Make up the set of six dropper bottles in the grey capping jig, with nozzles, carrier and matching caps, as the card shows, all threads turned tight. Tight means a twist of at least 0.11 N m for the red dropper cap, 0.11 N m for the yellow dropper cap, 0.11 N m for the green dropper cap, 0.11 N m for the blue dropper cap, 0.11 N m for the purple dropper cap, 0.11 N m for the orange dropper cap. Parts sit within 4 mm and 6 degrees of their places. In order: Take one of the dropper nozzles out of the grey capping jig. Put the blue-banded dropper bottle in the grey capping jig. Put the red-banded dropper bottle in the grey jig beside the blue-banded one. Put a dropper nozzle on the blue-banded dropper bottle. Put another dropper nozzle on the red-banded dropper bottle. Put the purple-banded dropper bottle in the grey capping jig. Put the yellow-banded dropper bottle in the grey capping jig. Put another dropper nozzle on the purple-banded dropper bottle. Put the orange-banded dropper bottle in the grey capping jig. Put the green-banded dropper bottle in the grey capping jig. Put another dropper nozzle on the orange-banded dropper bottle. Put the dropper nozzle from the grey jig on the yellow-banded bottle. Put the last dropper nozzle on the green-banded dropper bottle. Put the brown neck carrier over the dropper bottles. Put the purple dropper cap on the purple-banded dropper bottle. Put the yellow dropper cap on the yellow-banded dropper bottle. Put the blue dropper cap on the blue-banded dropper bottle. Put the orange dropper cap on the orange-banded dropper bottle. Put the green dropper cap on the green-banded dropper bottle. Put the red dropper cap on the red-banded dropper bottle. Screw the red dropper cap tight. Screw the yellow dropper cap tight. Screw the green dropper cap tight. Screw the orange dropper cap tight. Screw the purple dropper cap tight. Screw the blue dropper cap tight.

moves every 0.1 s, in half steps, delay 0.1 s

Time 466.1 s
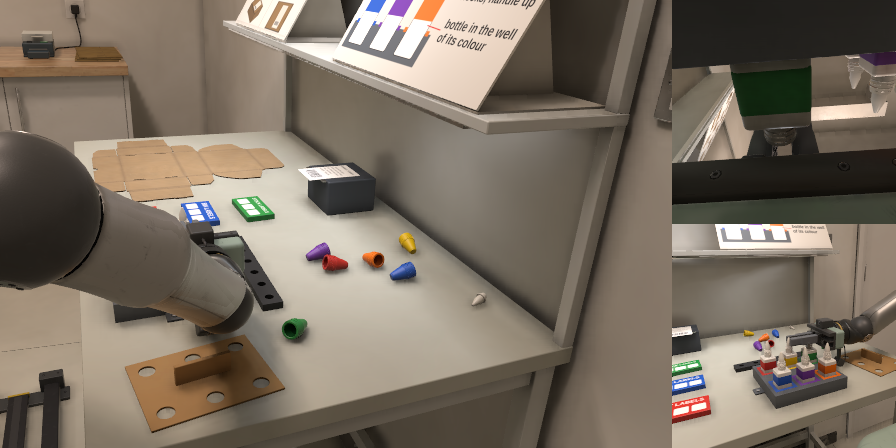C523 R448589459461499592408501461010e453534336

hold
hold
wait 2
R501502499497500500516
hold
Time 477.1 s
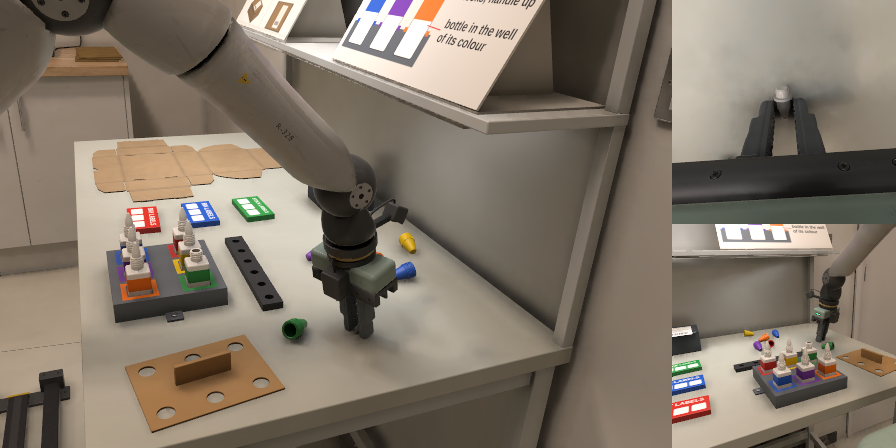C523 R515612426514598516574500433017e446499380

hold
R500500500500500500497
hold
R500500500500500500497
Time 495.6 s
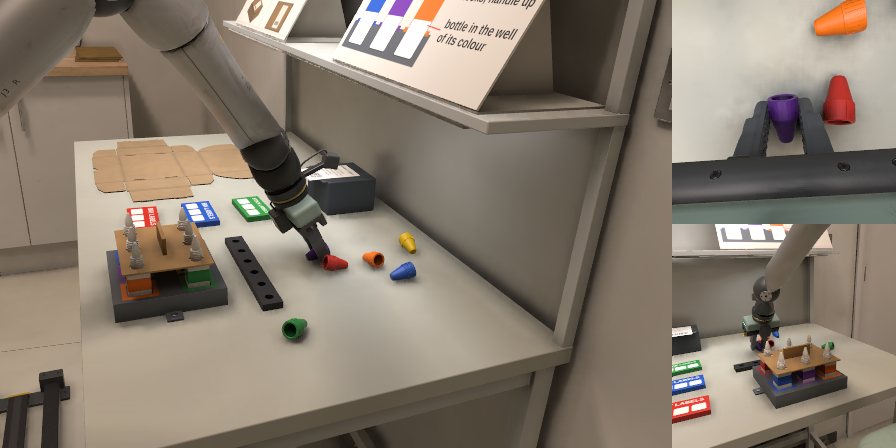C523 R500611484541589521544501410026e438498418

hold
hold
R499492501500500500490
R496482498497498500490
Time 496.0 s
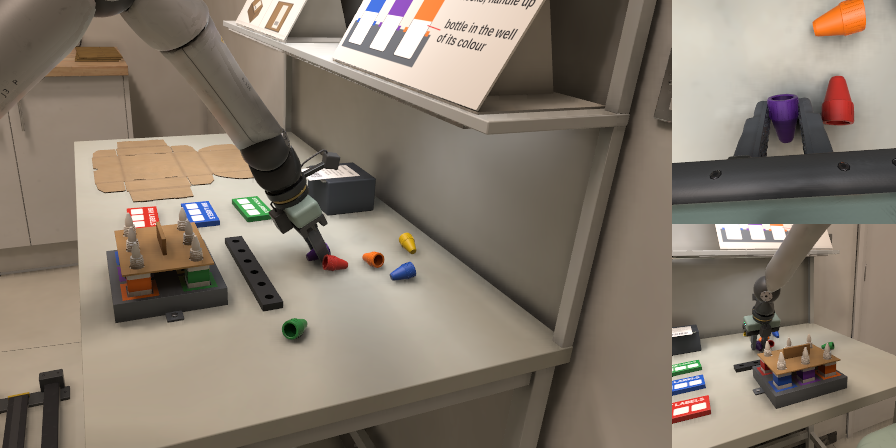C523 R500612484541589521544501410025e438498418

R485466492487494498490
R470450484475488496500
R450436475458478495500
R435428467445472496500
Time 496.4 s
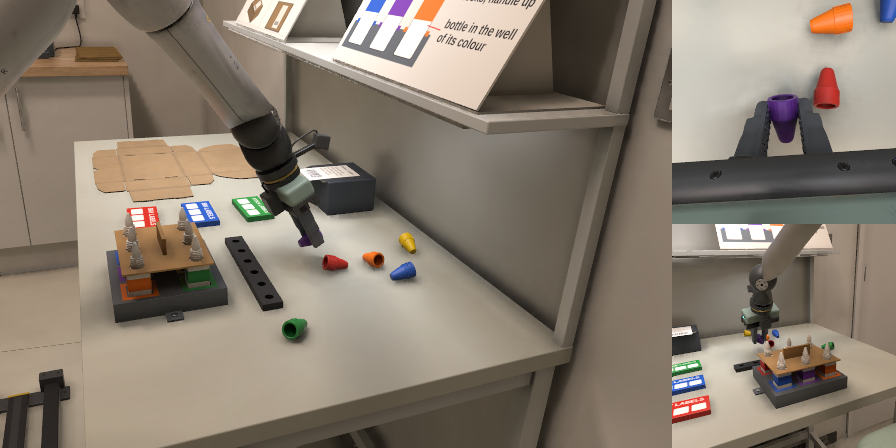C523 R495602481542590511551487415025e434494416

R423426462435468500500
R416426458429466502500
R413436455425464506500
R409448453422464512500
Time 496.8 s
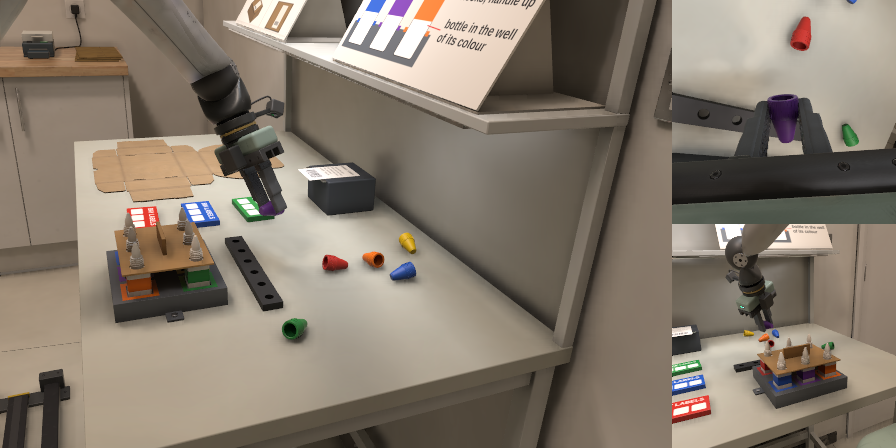C523 R478586473543587478569452446025e423486416

R406468453418466517500e487510536
R405482452415468523500e498522545
R403494450415472528500e502528555
R400498450416476533500e504534561
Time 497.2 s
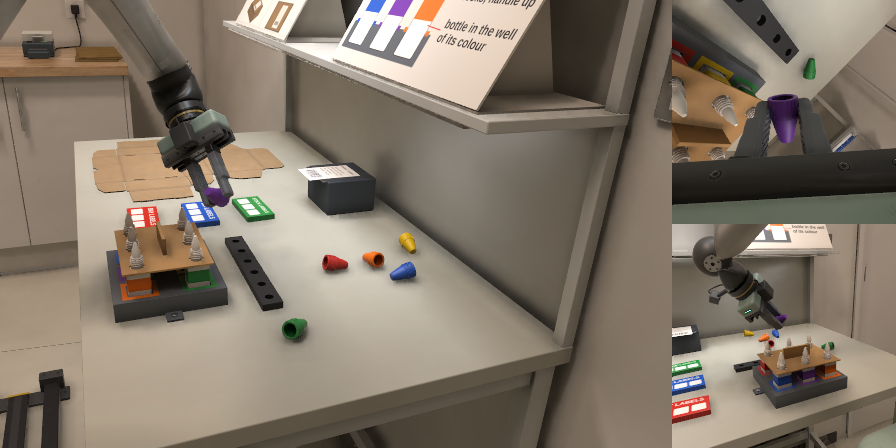C523 R457580462543568440585447501025e418487423

R402500451418480537500
R407500454420484537500e485540567
R423504462435490532500e468532566
R440510473452496525500e466526555
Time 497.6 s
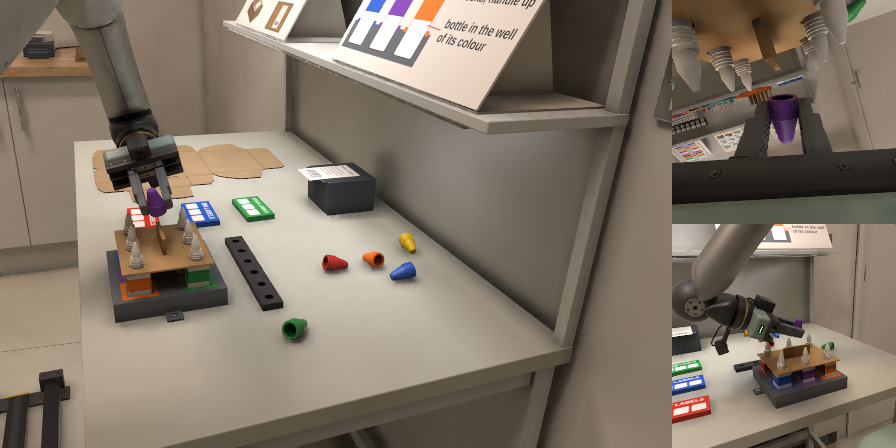C523 R436580452540534415592483536025e417494437

R465512483471500516500e475520538
R483512494485500508500e485512522
R494506497e494504511
R499502499e497500503
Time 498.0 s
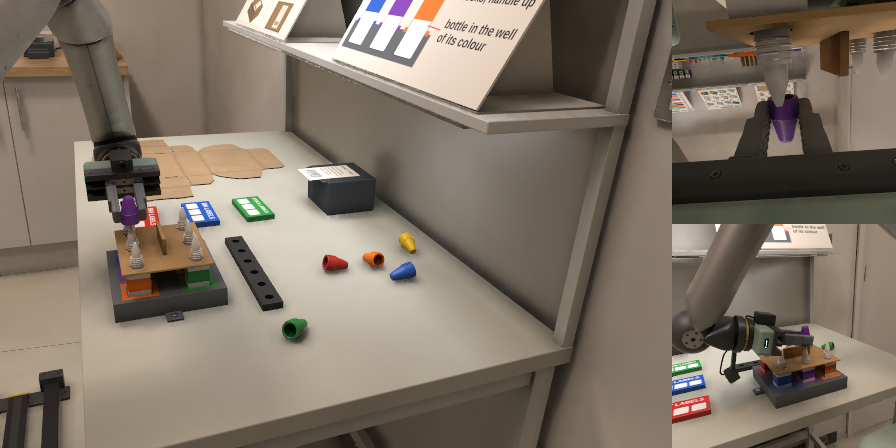C523 R430582448538521410592500539025e411498445

hold
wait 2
R500502500
R500508500
R500512500e492504510
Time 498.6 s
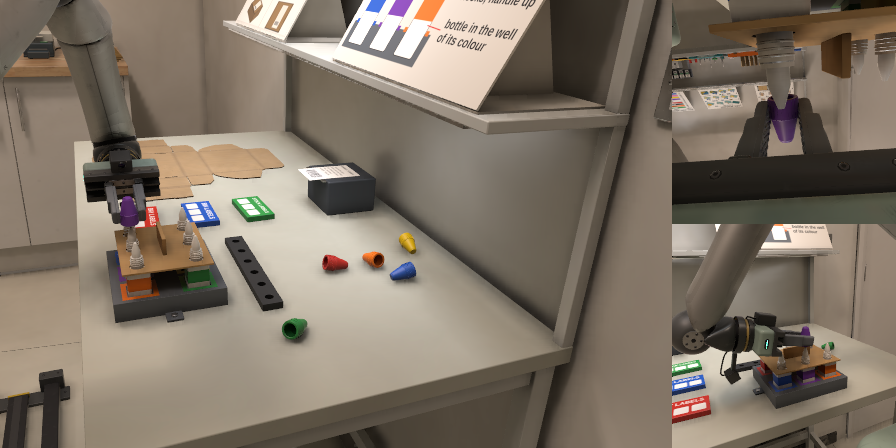C523 R430582448538521410592500539025e411498446

R500512500e487502509
R500510500e491502508
R503510500e493504507
R501512499
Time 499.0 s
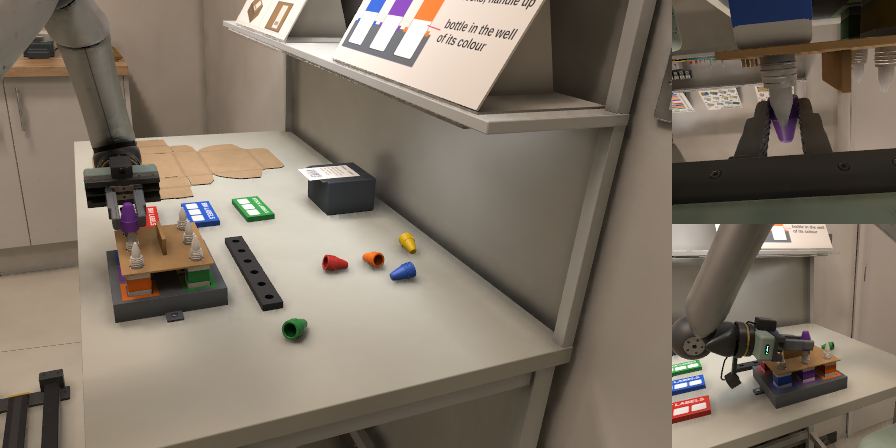C523 R430585448538521410592500539025e409499448

R500512500501500501500
R500510500
R500510500
R500512500
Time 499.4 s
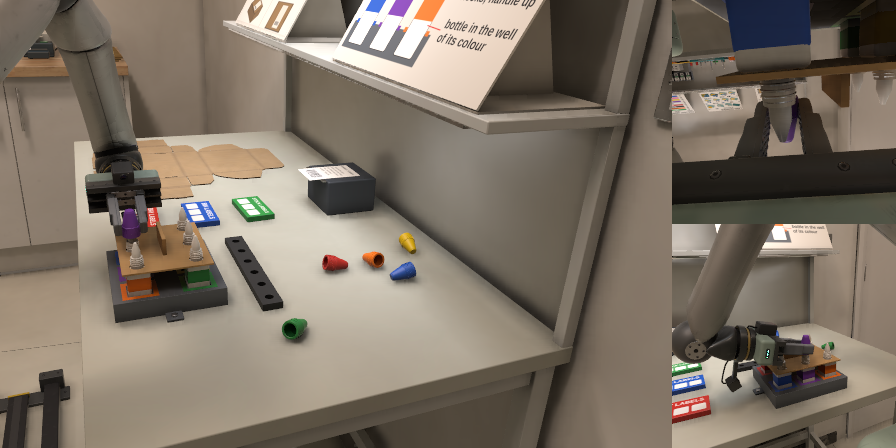C523 R430587448538522410592500539025e409500449

R500512500
R500510500
R500510500
R500510500
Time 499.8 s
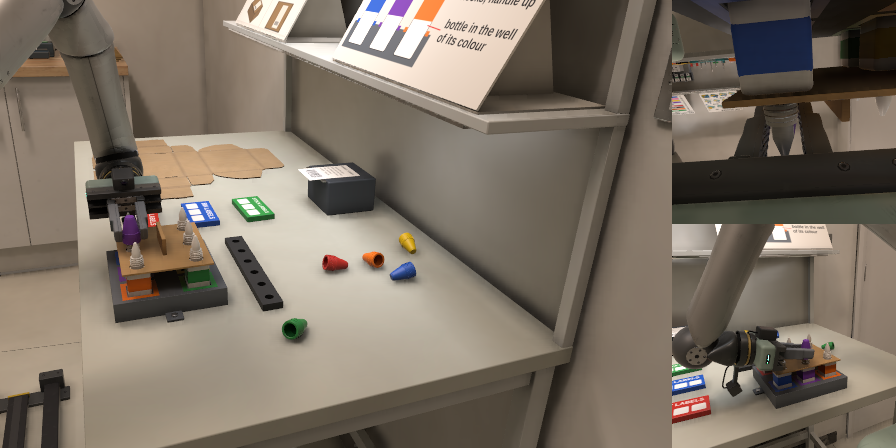C523 R430589448538522410592500539025e410502450

hold
R500500500500500500500
hold
hold
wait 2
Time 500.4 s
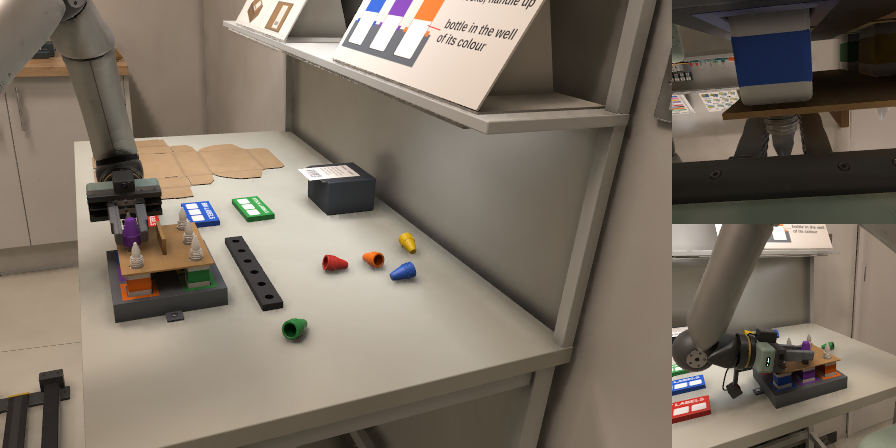C523 R430590448538521410592500539025e410503451

hold
R500500500500500500512
hold
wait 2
R500490500
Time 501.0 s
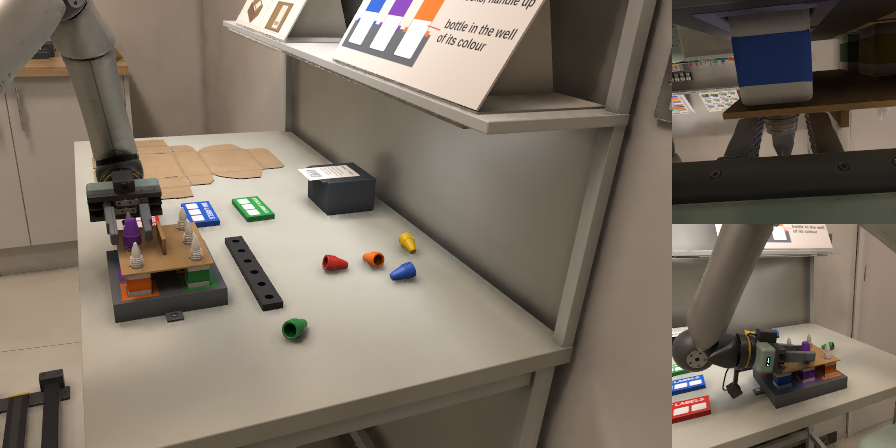C523 R430590448538521410592500539037e410503451

R501478499503500500500
R512466489511498501500
R525458483520494501500
R546460482532492503500
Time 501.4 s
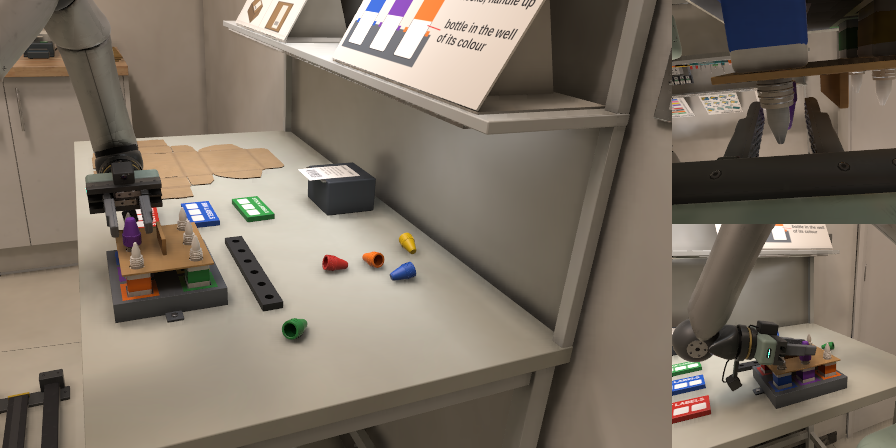C523 R431586447539525411592498539037e409498446

R567472490546490506500
R585494507555490513500
R595512527559492514500
R603524542560494516500
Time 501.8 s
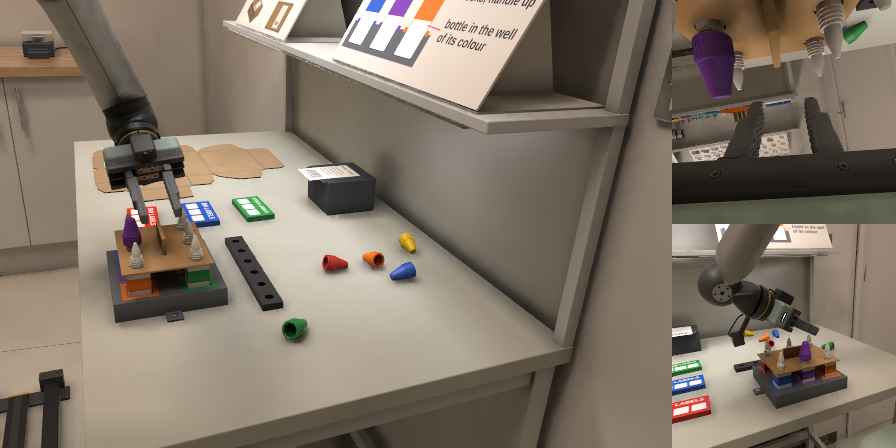C523 R445580446542554427589490544037e407484427

R604528549561494517500
R605530553561494520500
R605530553561494520500
R605532553563494519500
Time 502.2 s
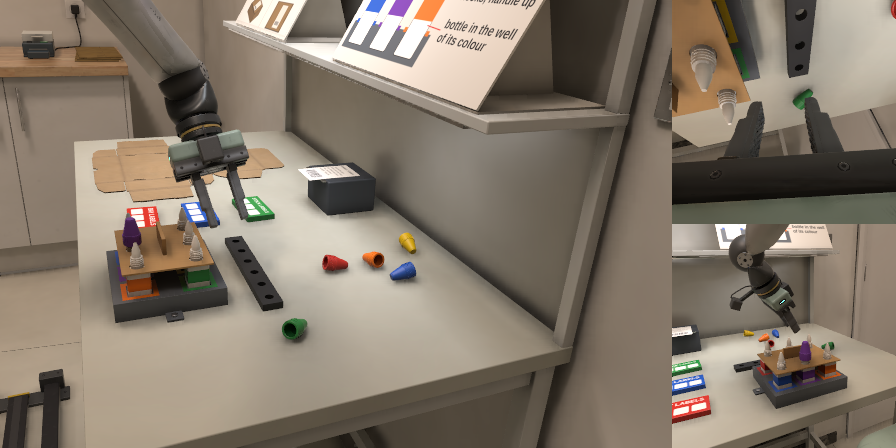C523 R468586456534586461590482541037e413481416

R605532553564494520500
R608530553564494520500
R608530553563496519500
R606532555563496519500e624588420
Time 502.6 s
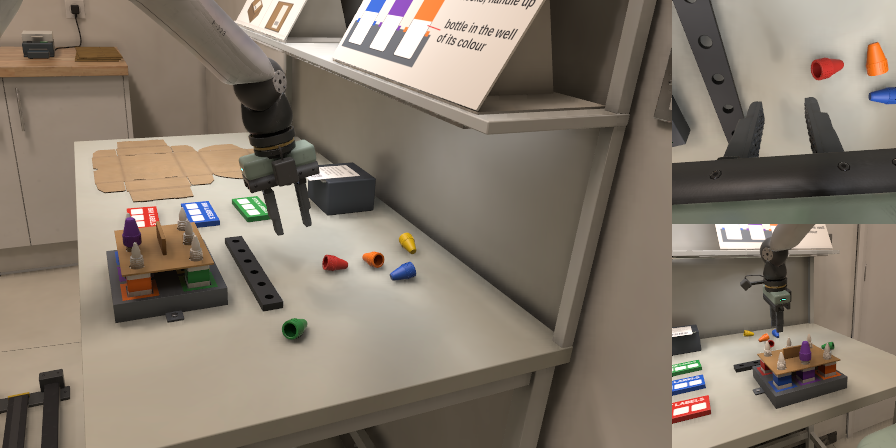C523 R492592468521598507591478535037e429487406

R606530555561494520500e630616414
R606526555559494520500
R600524560549496518500
R592522565530498516500
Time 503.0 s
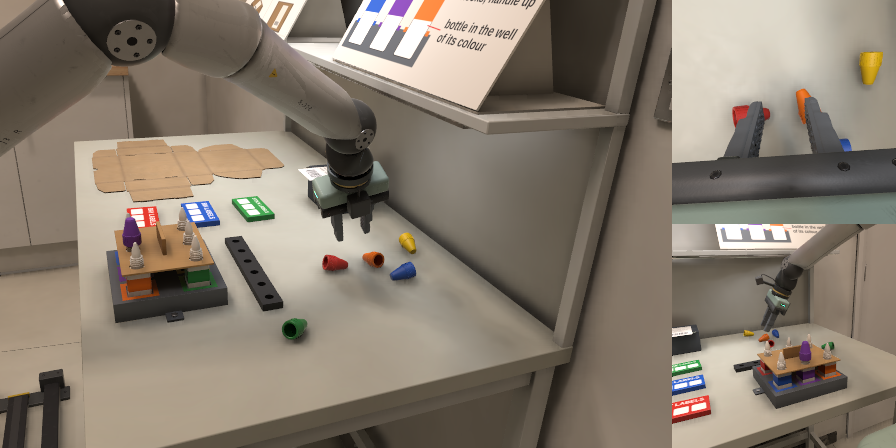C523 R515598480506587549593477528037e455510390

R580518568516498512500
R563518564505496509500
R550522552497498508500
R531522540494498505500
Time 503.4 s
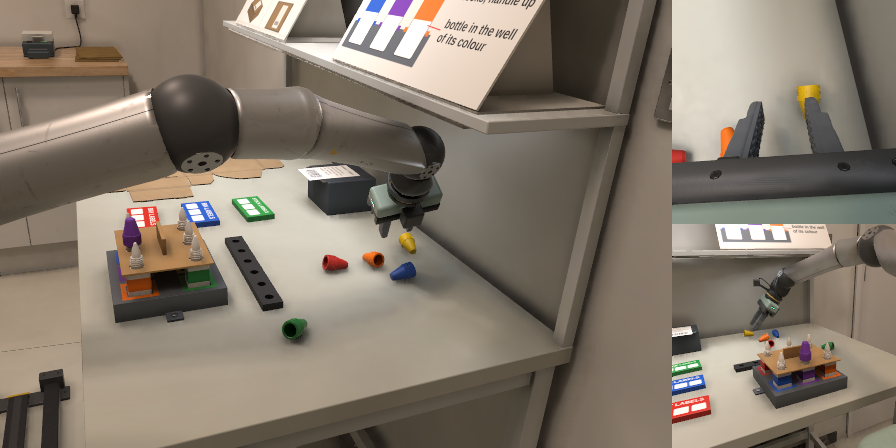C523 R533601492498579561594481527037e467537402

R514520525
R507514510
hold
hold
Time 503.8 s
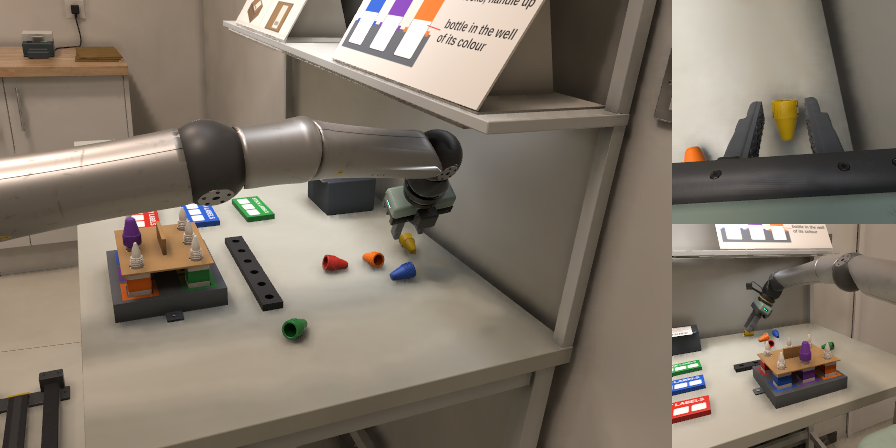C523 R539605499495580559595485529037e466550416

hold
hold
R501514501499502501500
R501526501
R501528501500502500500
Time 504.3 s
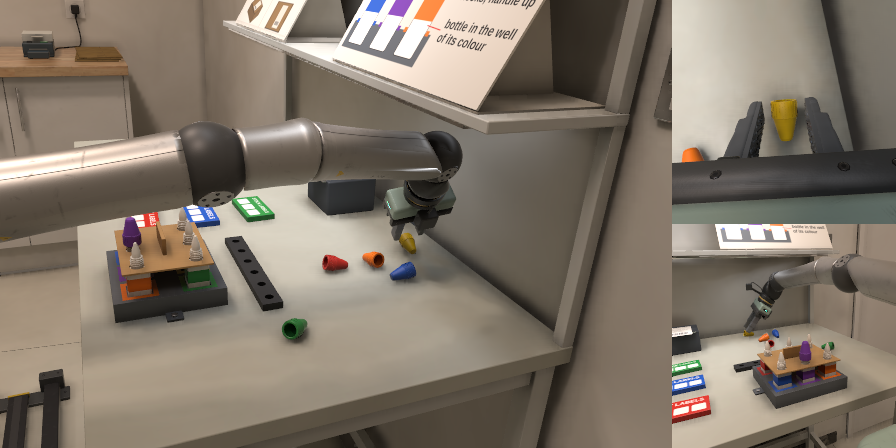C523 R539606499495581559595485528037e466551416

R503518500
R503510500
R500504500500500500497
R500500500
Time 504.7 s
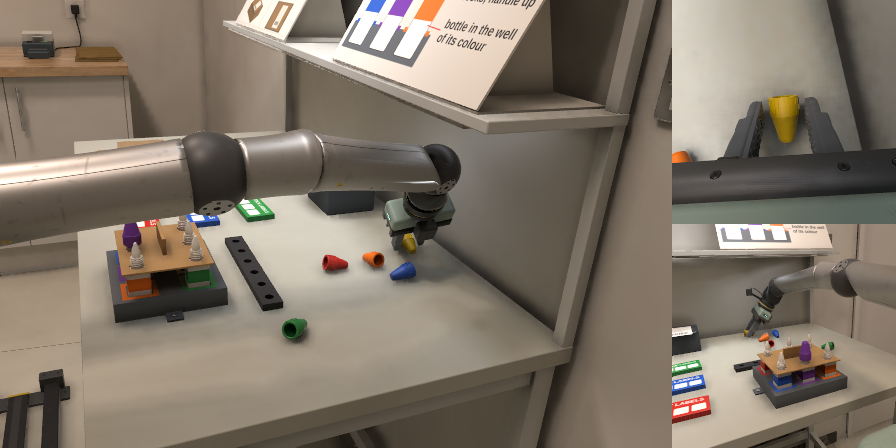C523 R540611499496581559595485527037e466553416

R500500500500500500497
hold
R500500500500500500497
hold
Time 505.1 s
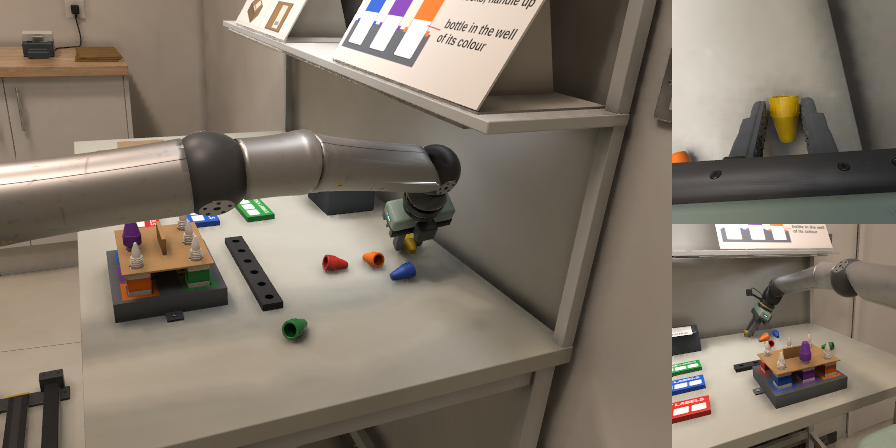C523 R540611499496581559595485527031e466553416

R500500500500500500497
hold
R500500500500500500497
hold
hold
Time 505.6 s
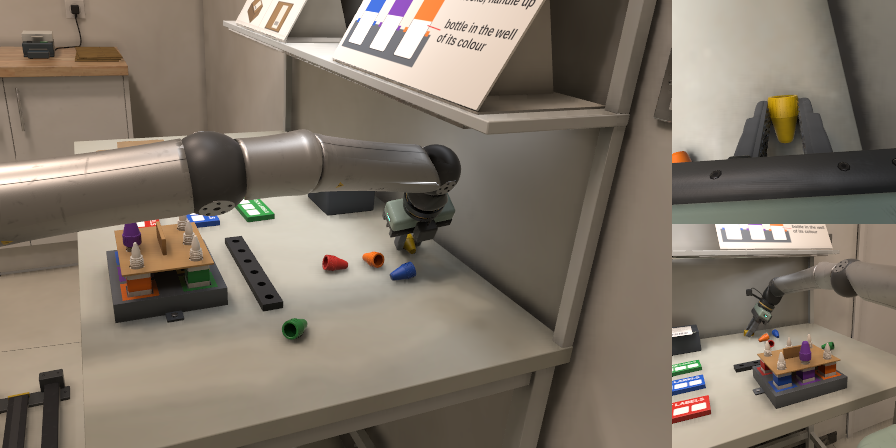C523 R540611499496581559595485527025e466553416

R500500500500500500496
R500500500500500500508
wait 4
R500492500499500499490
R494484500
R479478495496502498500
R462478488493506498500
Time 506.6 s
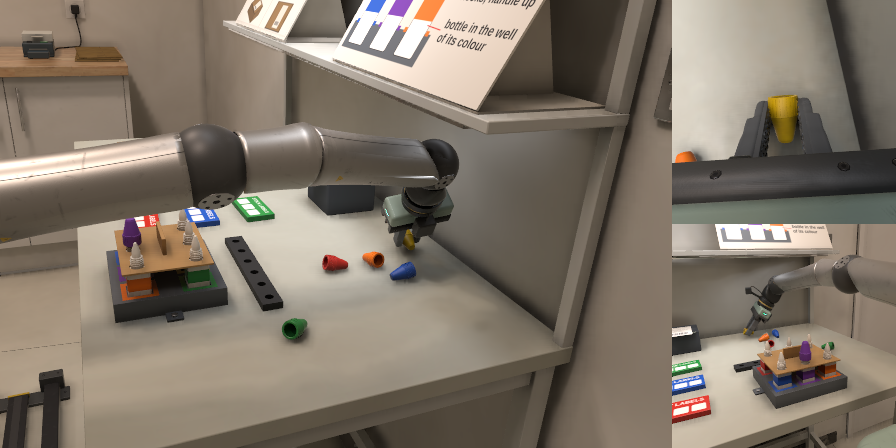C523 R538609499496581558595485527024e466551415

R440482482489508497500
R422492476486510494500
R408494473482512492500
R397496467474512492500
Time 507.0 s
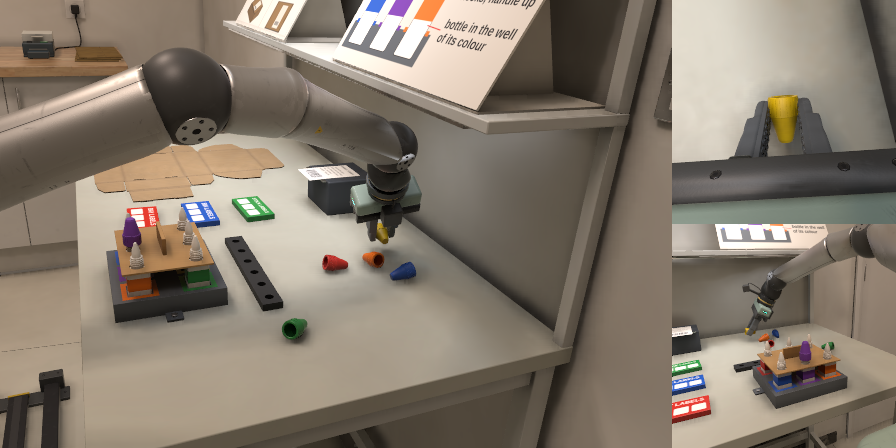C523 R524605494504586551596483521024e463528405

R393492462464510490500
R400484458455508487500
R409476459447504486500
R416472458440502487500
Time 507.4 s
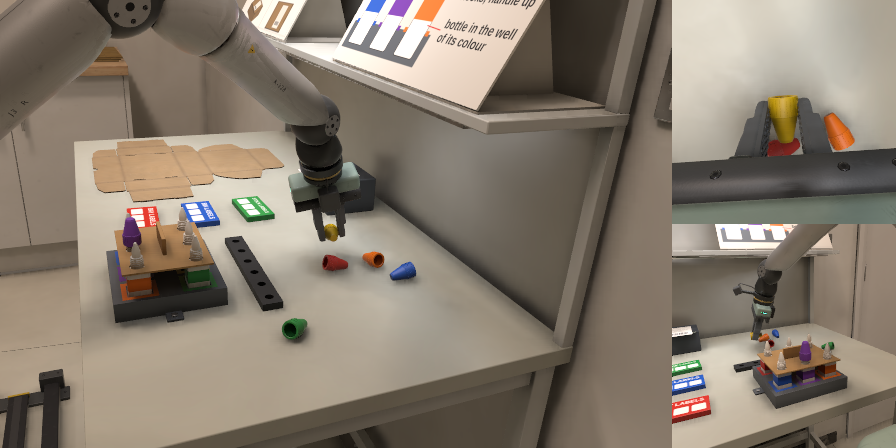C523 R502602486516596524596479520024e445502410

R420468457434500487500
R420466457434500487500
R418466458434502487500
R418464458433502485500
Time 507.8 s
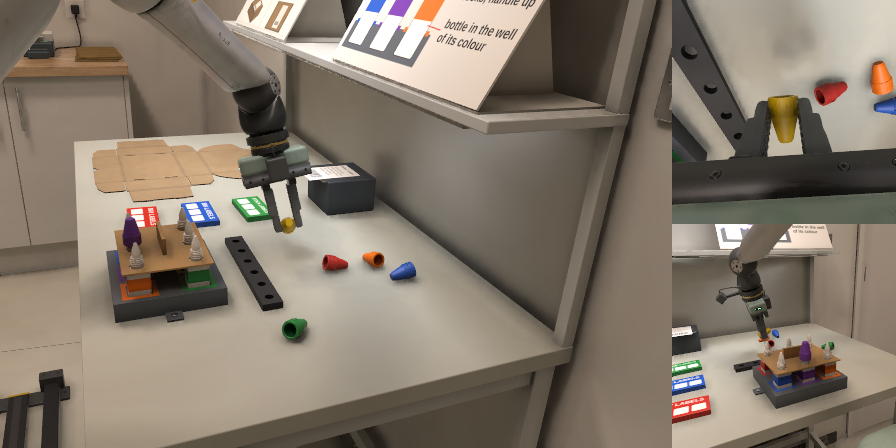C523 R484595476526594478594481529024e426492424

R418464458431500487500
R417462456433500488500e465514551
R414462456432500491500
R413462455434502493500
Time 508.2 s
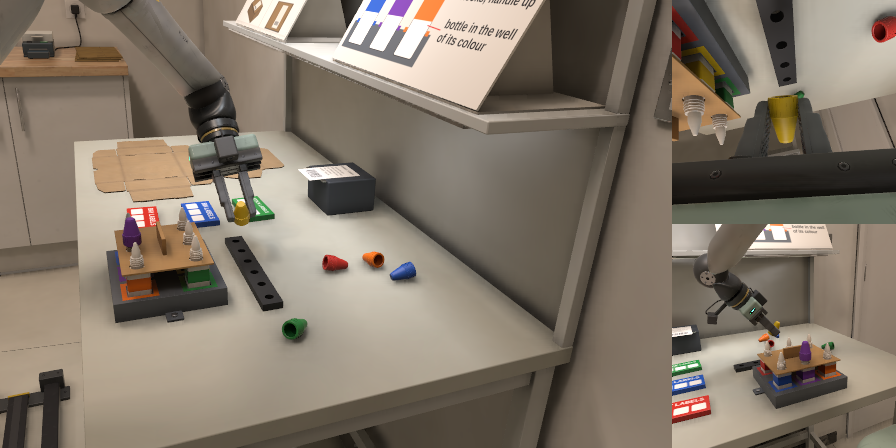C523 R466587466535569437592487537024e415492435

R423470462442502493500
R438482470452500495500
R458492481468500497500
R479502492483502499500
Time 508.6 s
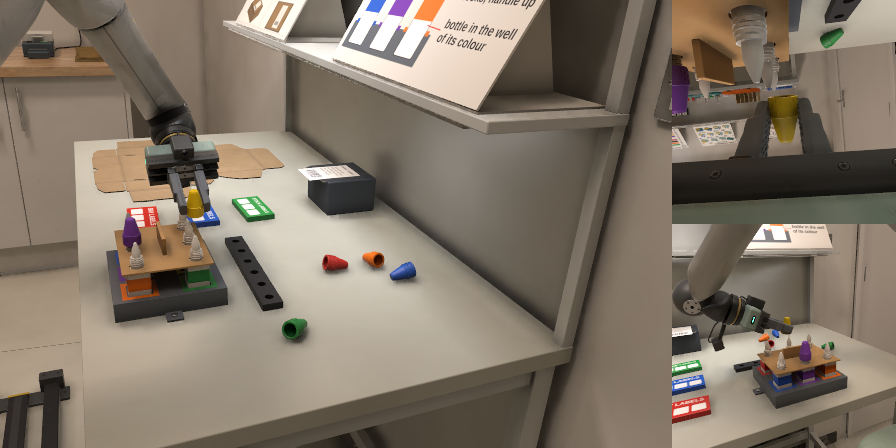C523 R450582458537538416592498540024e409496444

R492506497
hold
hold
hold
hold
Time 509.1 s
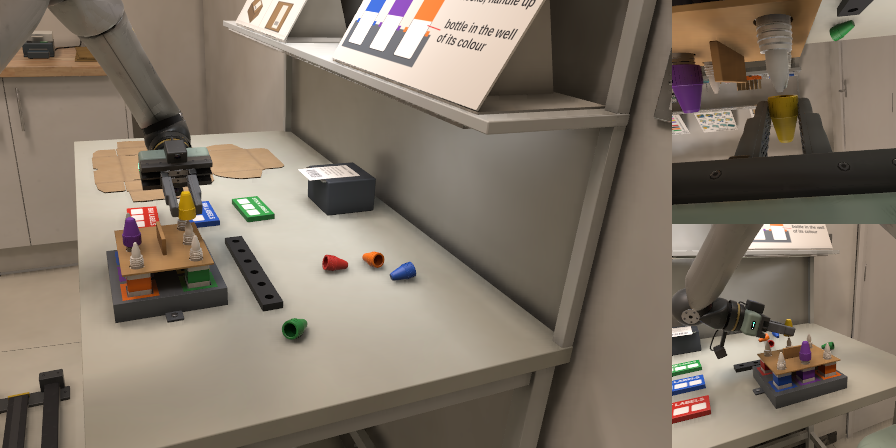C523 R449582457537535414592500539024e409498446

hold
R500504500
R500510500
R501512501
R501510501499500501500
R500510500
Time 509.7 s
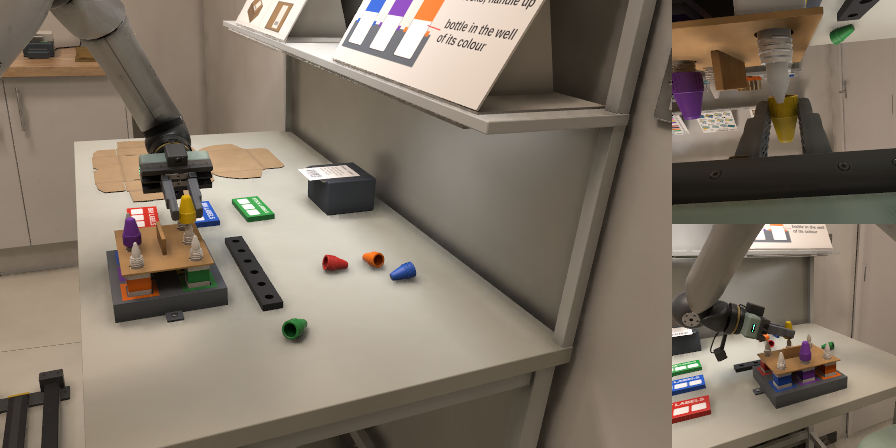C523 R449584457537534414592500539024e409499447

R501512499
R501512499
R500510500
R499510501
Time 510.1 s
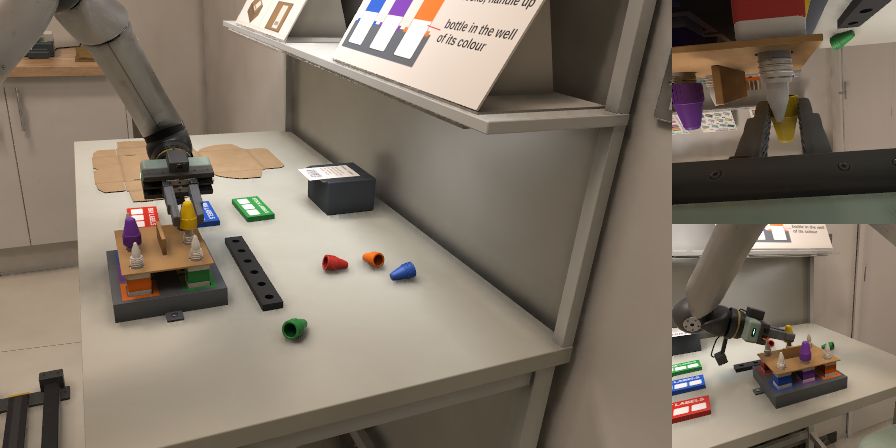C523 R449586457536534413592500539024e410500448

R500512500
R500512500
R500510500
R500510500
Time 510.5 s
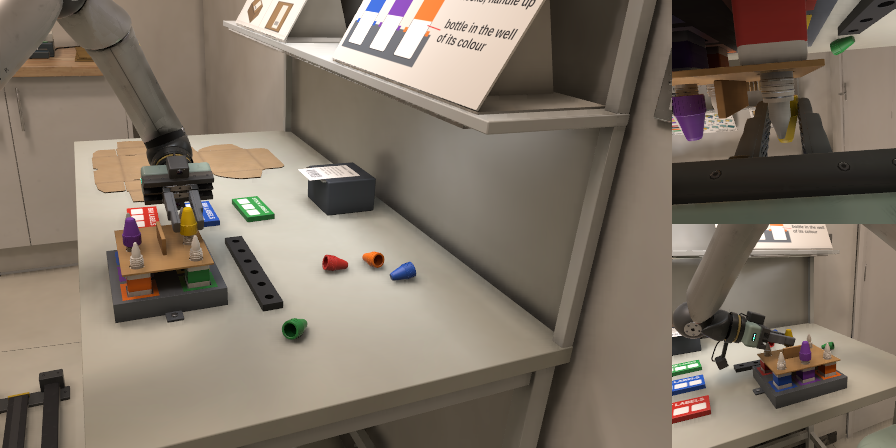C523 R449589457536534413592500539024e410502450

R500512500
hold
R500500500
hold
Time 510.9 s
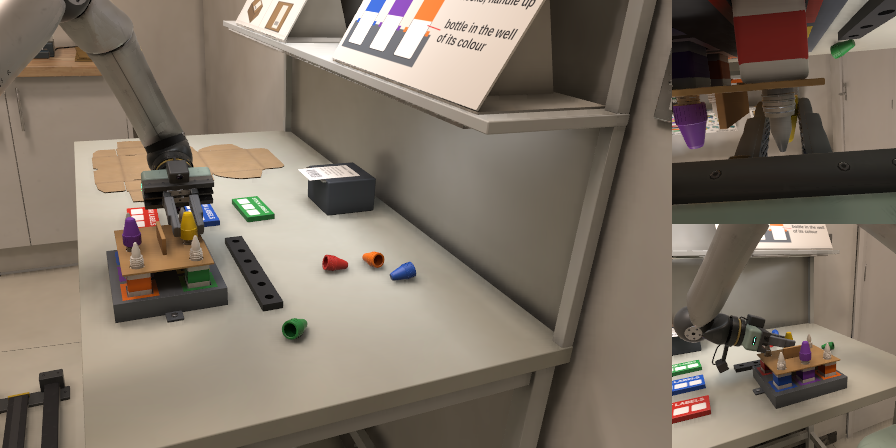C523 R449590457536534413592500539024e411503451

hold
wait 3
R500500500500500500513
hold
hold
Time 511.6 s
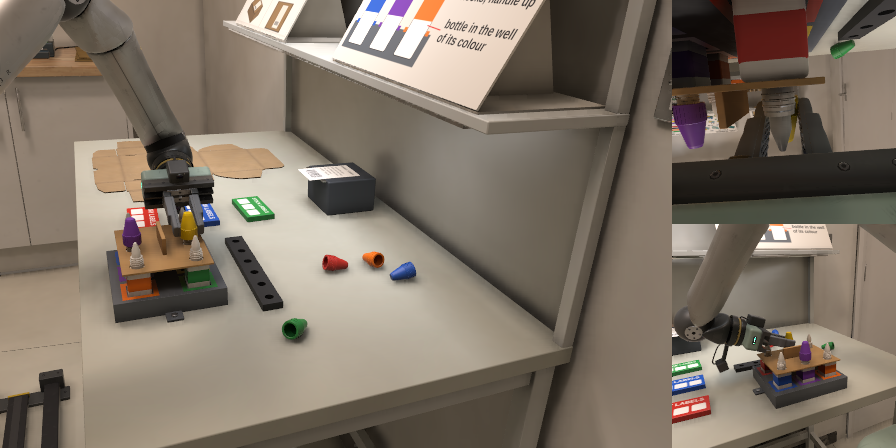C523 R449590457536534413592500539027e411503450

hold
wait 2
R500490500
R501478499501500499500
R511464488509498498500
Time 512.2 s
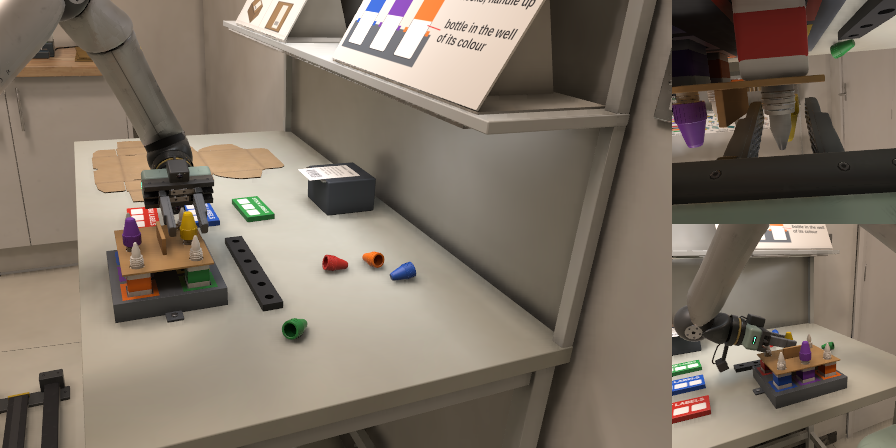C523 R449590457536534413592500539037e410502450

R525456480516498494500
R548464478531502483500
R572480484547508474507
R595500497561516466500
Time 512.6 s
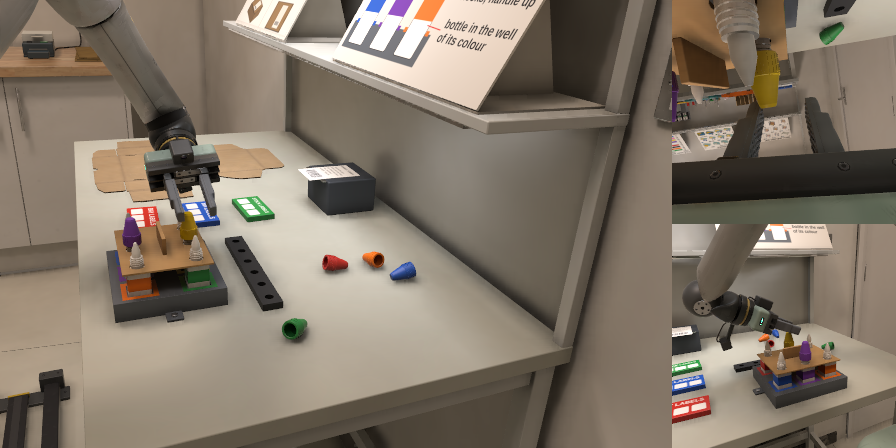C523 R455582453539543419592489538037e409493441

R608516512570524461500
R615526523575530461500
R618526525577534463500
R619528527577538468500
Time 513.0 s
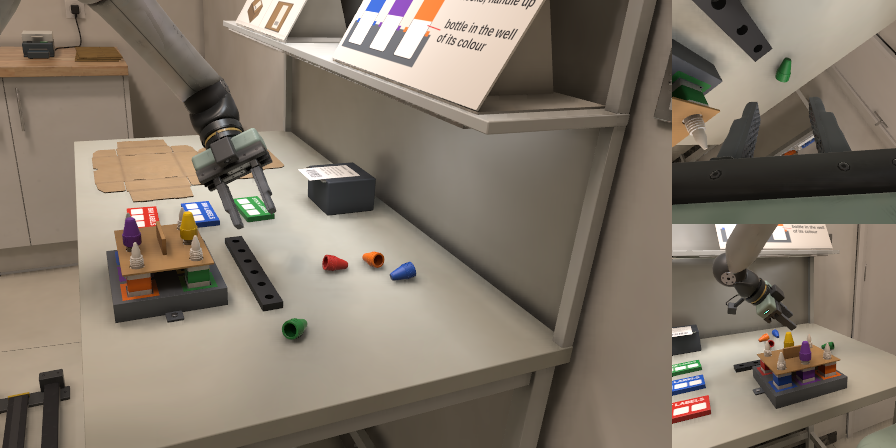C523 R475583454542565437588454512044e413488431

R618530528579542474500
R619530527579544480500
R618530528579546485500
R615530528577546492500
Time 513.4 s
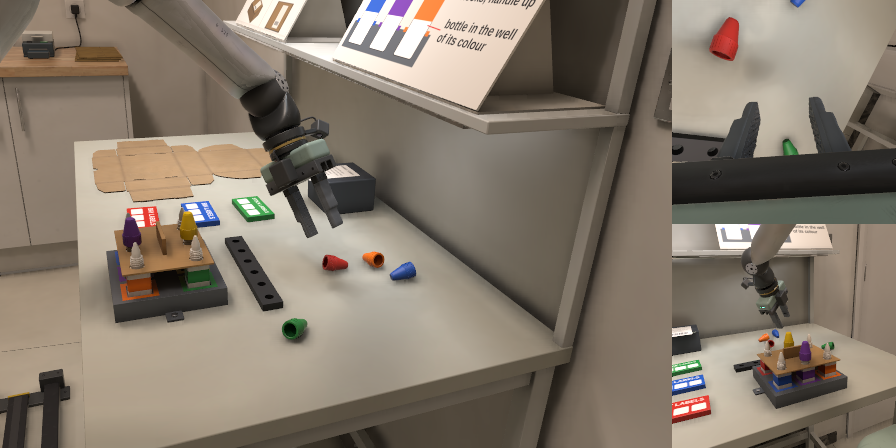C523 R505590461545585473568448448044e422491426

R611530527574544498500
R595532524564538502500
R574532519549530504500
R545526513530518503500
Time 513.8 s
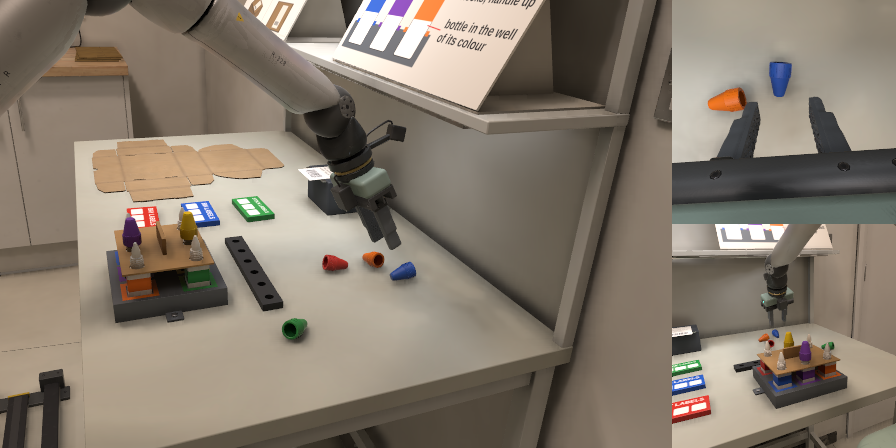C523 R529597467543590506541486410044e438499420

R521520508515506502500
R504512504
hold
R499502501500500500500
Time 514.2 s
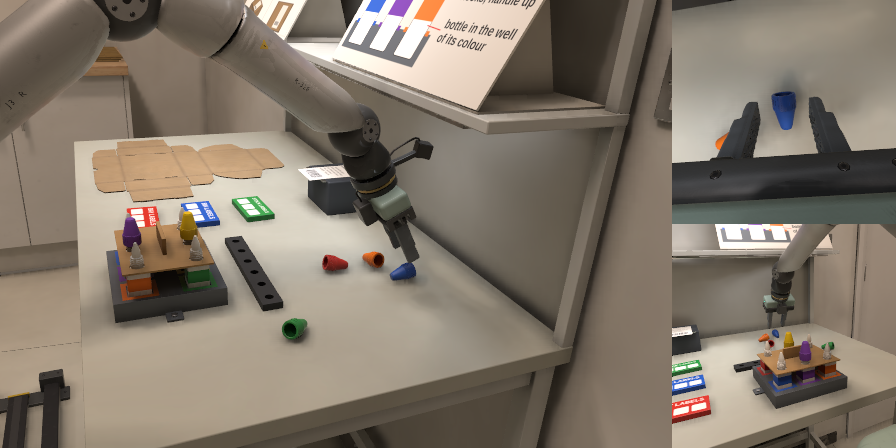C523 R535601468542589515534500406044e444504417

hold
hold
hold
R501512501
R503526503500498500500
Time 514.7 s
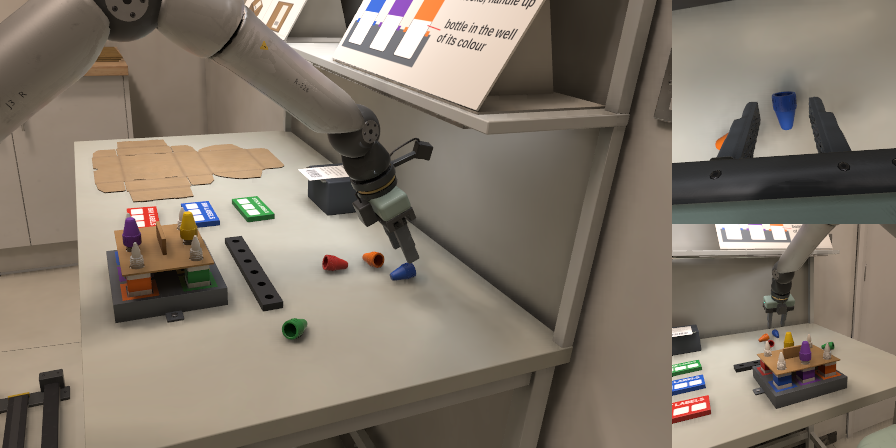C523 R535601468543589515533500406044e444504417

R506540503
R506544503500498500497
R504534502500498500496
R503520500
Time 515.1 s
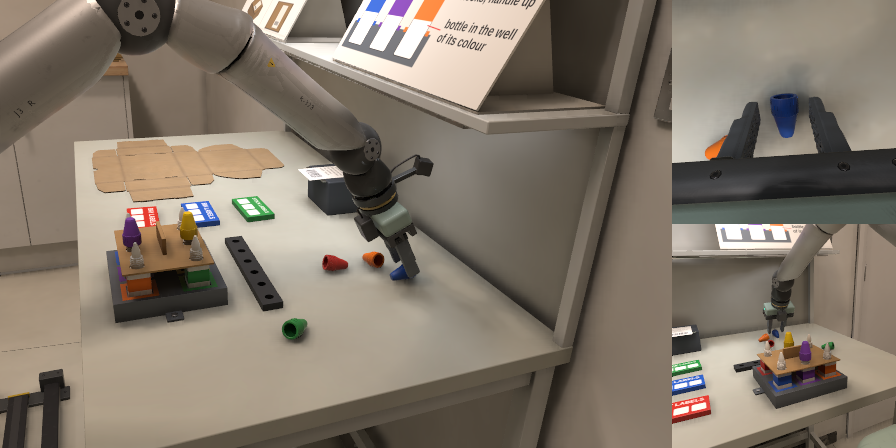C523 R536609469542589516535500406043e447508418

R500508500499500499497
hold
R500500500500500500497
hold
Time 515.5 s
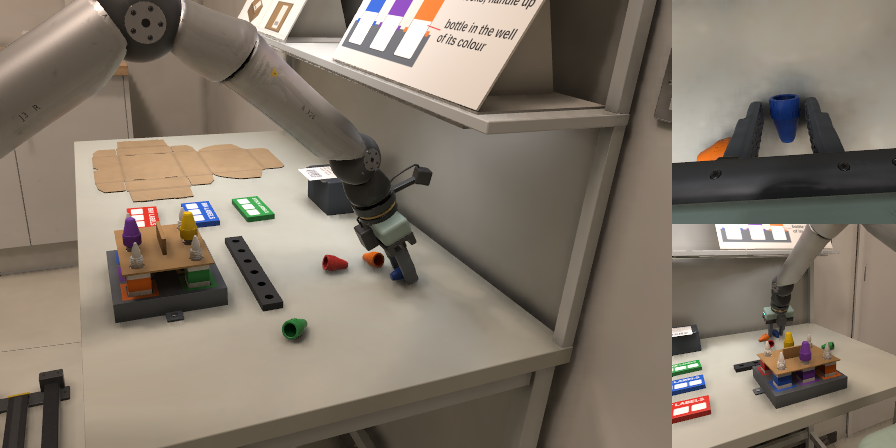C523 R536611469543589516535500406037e447510419

R500500500500500500497
hold
R500500500500500500497
hold
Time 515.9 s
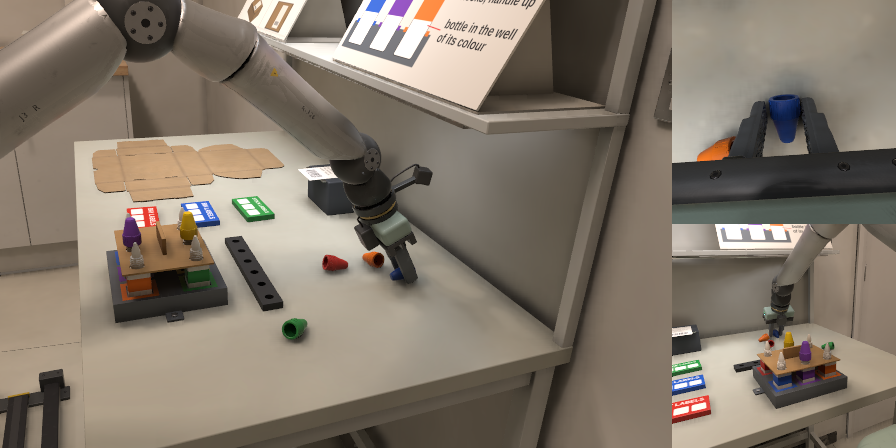C523 R536611469543589516535500406031e447510419

R500500500500500500497
hold
R500500500500500500497
hold
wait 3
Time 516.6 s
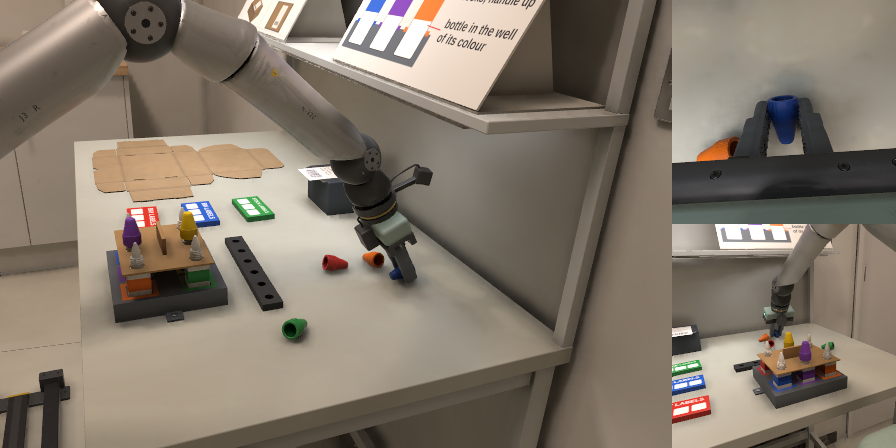C523 R536611469543589516535500406025e447510419

R499492499500500500490
R496480498499498499490
R482464498492494497490
R465448500482488495500
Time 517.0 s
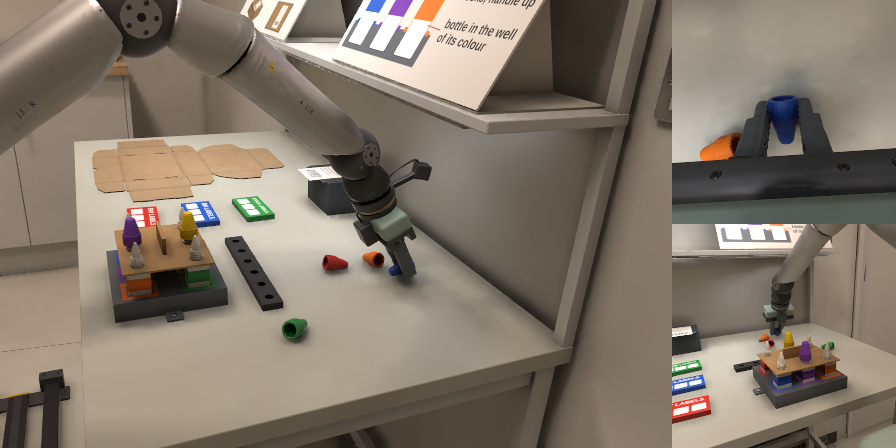C523 R536609469543589516536499407025e446508419

R441434497469480493500
R422426495457474491500e421436520
R410420496451470491500e413438517
R405420494448468493500
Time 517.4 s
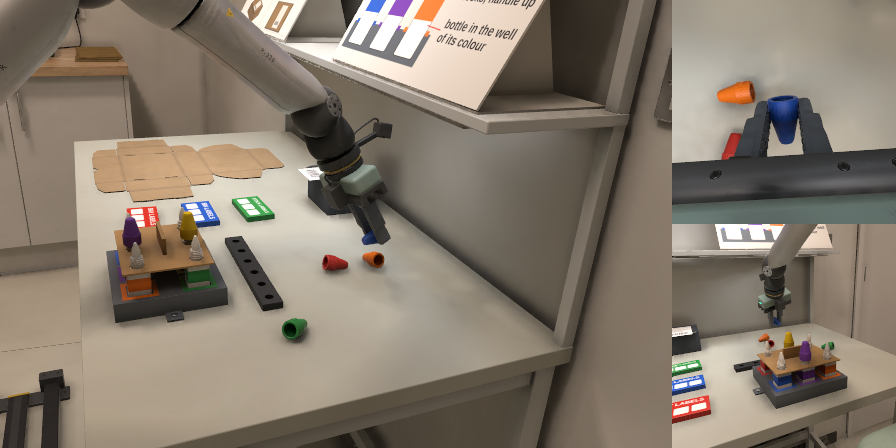C523 R521593468548588500551473418025e433496422

R401426492445468496500
R400434494442468496500
R393452495438466500500
R386468493433466504500
